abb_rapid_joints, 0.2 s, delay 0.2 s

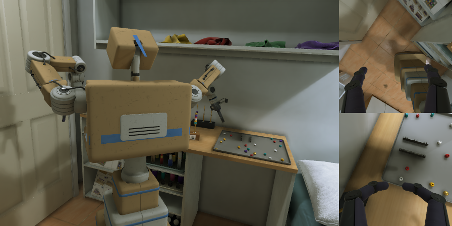R joints -37 129 3 80 -71 13 -51, 284 -695 91, -23 -43 -87, -87 49 -1, 27, tips 0 -22 130, 0 21 130. L joints 122 26 -105 98 -84 25 -110, 409 216 137, 0 0 -100, 0 -100 0, 126, tips 0 75 146, 0 -74 147. Torso joints 388. Base. Camera -936 276 521, 88 -41 -25, -41 -91 5
T_ROB_R: MoveAbsJ [-36.8,128.7,2.7,80.4,-71.2,13.1,-50.7], vmax, fine, tool0;
T_ROB_R: g_MoveTo 26.6;
T_ROB_R: Set_thumb [0.0,-21.9,130.2];
T_ROB_R: Set_index [0.0,21.3,130.2];
T_ROB_L: MoveAbsJ [121.9,25.6,-105.4,97.9,-84.0,24.8,-109.8], vmax, fine, tool0;
T_ROB_L: g_MoveTo 126.1;
T_ROB_L: Set_thumb [0.0,74.6,146.0];
T_ROB_L: Set_index [0.0,-74.0,146.6];
Set_torso [387.6];
Set_base [0.0,0.0,0.0];

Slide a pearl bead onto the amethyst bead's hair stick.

T_ROB_R: MoveAbsJ [-47.3,124.9,5.4,75.1,-68.6,14.0,-43.6], vmax, fine, tool0;
T_ROB_R: Set_thumb [0.0,-21.8,130.2];
T_ROB_R: Set_index [0.0,21.7,130.1];
T_ROB_L: MoveAbsJ [121.8,25.6,-105.5,97.9,-83.9,24.7,-109.9], vmax, fine, tool0;
Set_base [0.2,0.1,0.0];
